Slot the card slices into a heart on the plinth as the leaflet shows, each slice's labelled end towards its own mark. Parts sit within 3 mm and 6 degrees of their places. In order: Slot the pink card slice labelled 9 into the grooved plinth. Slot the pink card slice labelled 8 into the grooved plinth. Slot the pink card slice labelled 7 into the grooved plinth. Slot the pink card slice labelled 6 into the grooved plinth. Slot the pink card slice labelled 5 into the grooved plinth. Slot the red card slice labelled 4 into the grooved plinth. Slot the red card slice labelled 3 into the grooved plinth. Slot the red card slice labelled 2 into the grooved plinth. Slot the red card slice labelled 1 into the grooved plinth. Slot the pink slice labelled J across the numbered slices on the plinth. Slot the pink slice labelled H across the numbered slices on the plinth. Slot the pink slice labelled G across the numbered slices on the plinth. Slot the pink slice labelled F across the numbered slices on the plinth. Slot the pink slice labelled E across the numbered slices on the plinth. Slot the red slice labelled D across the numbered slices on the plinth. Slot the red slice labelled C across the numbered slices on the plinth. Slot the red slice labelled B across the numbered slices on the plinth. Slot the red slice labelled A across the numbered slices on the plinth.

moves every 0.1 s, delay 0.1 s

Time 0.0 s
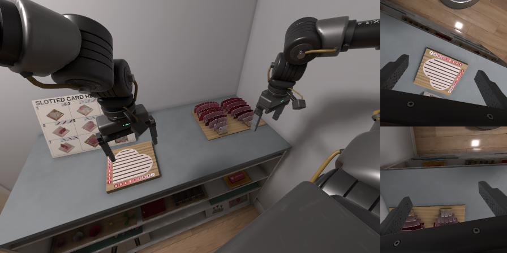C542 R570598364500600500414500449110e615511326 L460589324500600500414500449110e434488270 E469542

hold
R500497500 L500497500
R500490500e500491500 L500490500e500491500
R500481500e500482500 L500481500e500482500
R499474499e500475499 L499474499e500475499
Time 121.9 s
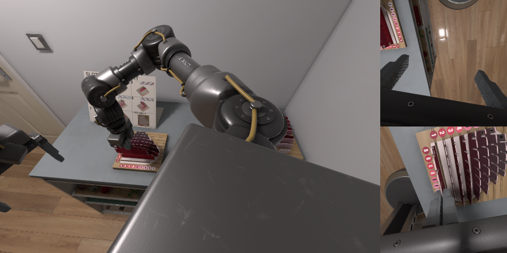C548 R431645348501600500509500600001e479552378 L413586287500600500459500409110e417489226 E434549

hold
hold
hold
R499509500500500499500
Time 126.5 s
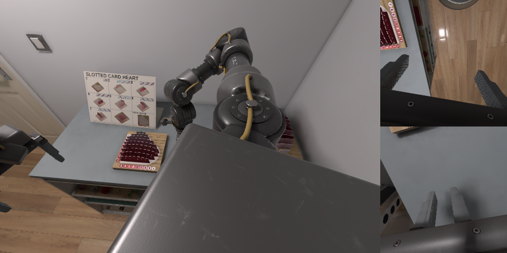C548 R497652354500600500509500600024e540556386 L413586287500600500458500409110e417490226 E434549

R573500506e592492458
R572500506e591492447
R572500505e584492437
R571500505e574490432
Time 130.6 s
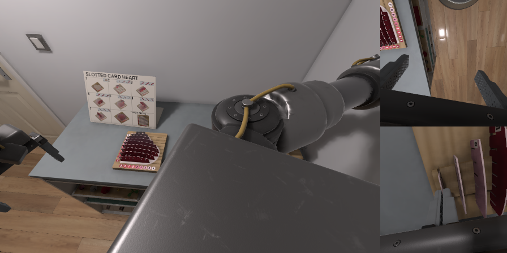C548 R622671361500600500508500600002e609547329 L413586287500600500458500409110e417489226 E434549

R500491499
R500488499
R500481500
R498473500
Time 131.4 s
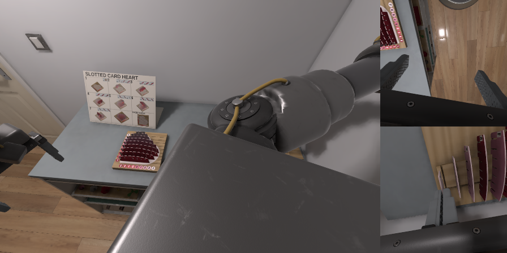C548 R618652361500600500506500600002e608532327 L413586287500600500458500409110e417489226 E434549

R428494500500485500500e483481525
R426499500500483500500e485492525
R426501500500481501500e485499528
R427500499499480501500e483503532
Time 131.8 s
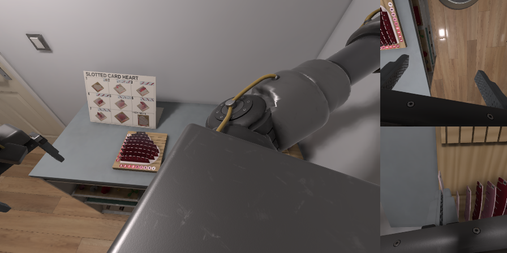C549 R591649361501600501485500599002e603522334 L413586287500600500459500409110e417489226 E434549

R427500499500479501500e480508536
R426500499500477500500e476512540
R427500499500476500500e471516543
R427500499500476500500e467521545
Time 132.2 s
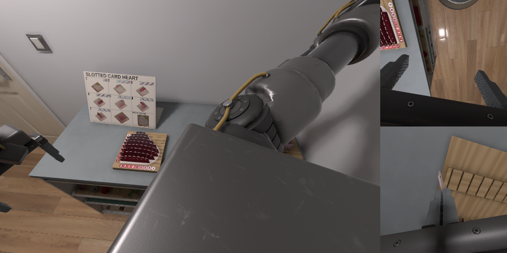C548 R562649361500600501457500590002e594525349 L413586287500600500459500409110e417489226 E434549

R427501499500476500500e463527546
R426501499500476500500e459533546
R427501499500476500500
R426500499500476500500
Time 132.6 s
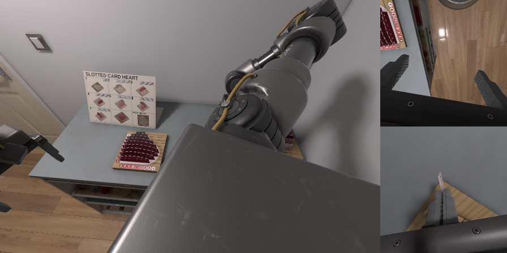C548 R534649360500600501430500572002e580535366 L413586287500600500458500409110e417489226 E434549

R426500499500476500500
R426500499500477500500
R427501499500478500500
R427500499500479500500e429537519
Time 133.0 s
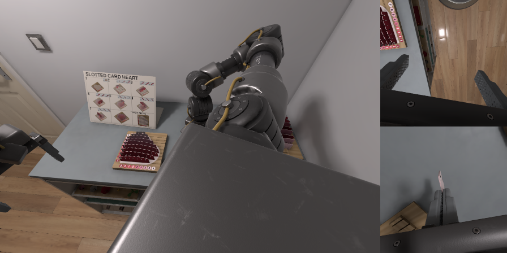C548 R505649360500600500411500546002e558552381 L413586287500600500459500409110e417489226 E434549

R426500499500480500500e425527514
R428500499500482500500e426510510
R430500498500484500500e425498505
R435499499501487500500e430489501
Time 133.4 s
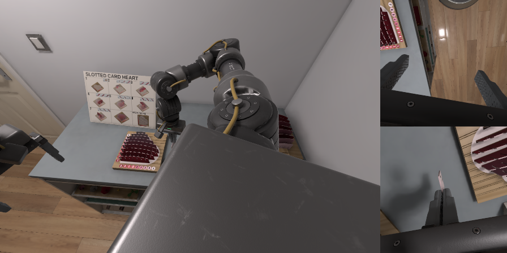C548 R477649359500600500402500521002e530563387 L413586287500600500459500409110e417489226 E434549

R448499499501491500500e444486498
R462500500500494500500e462489497
R480500500e481493498
hold
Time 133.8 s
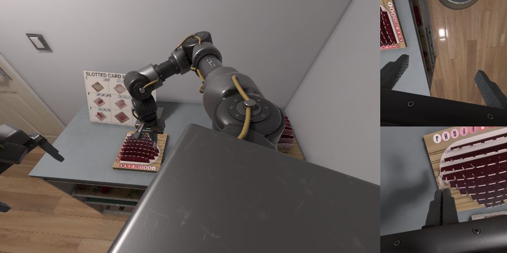C548 R457649360500600500400500509002e508559387 L413586287500600500459500409110e417489226 E434549

hold
hold
hold
R500501500
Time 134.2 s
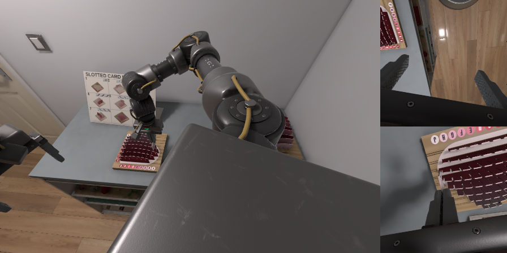C548 R457649359500600500400500509002e505558386 L413586287500600500458500409110e417489226 E434549

R500503500
R501505500
R501506500
R500506500
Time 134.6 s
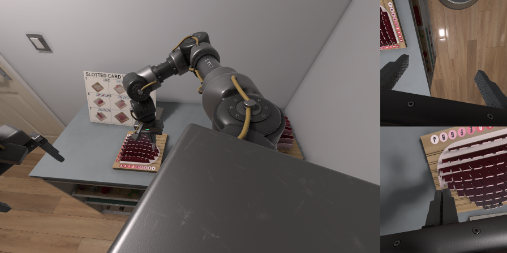C548 R457651360500600500400500509002e506559386 L413586287500600500458500409110e417489226 E434549

R500506500
R500506500
R500506500
R500506499
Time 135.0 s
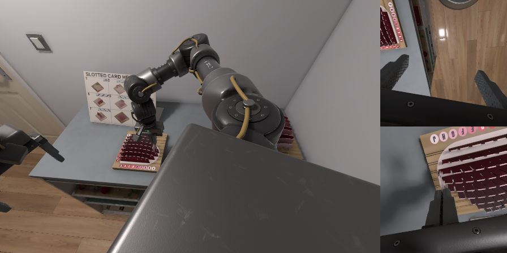C548 R457653360500600500400500509002e505560386 L413586287500600500459500409110e417489226 E434549

R500506499
R500506500
R500506500
R501506500
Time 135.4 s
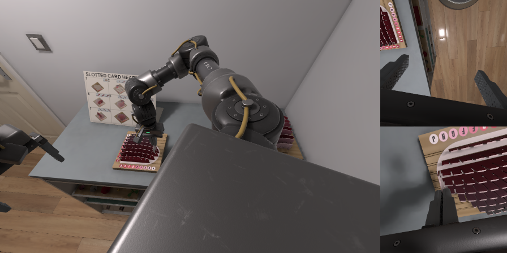C548 R457656360500600500400500509002e505561386 L413586287500600500459500409110e417489226 E434549

R501506499
R500506500
R500506500
R500506500
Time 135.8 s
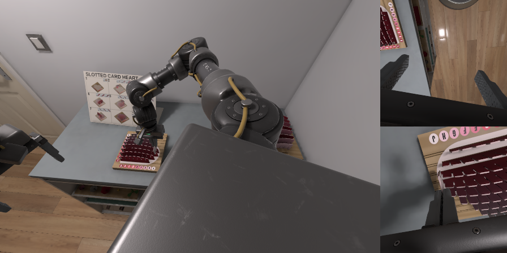C548 R457658360500600500400500509002e505563386 L413586287500600500459500409110e417489226 E434549

R500506499
R500506500
R500506500
R500506500
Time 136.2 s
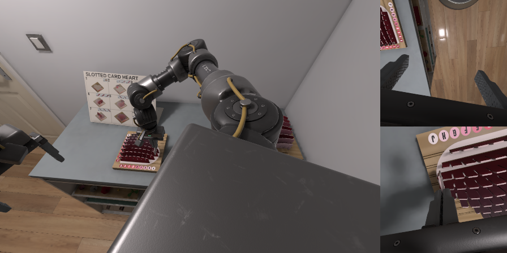C548 R457661360500600500400500509002e504564386 L413586287500600500459500409110e417489226 E434549

R500506499
R500506500
R500506500
R500506500501500500510
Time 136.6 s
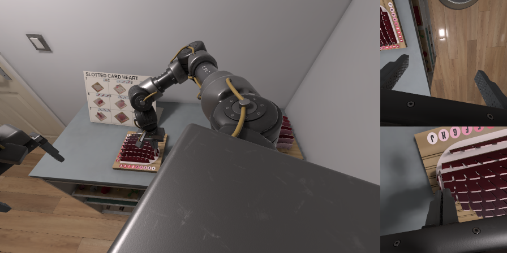C548 R457663360500600500400500509002e504565385 L413586287500600500459500409110e417489226 E434549

R500504499501500500507
R500500499
hold
hold
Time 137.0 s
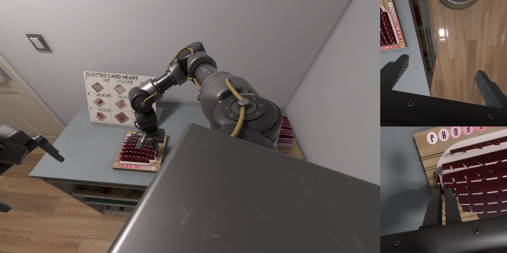C548 R457664359500600501400500509007e503566385 L413586287500600500459500409110e417489226 E434549

hold
R500499500
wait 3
R500489500
R502477500
R515467501500503501500
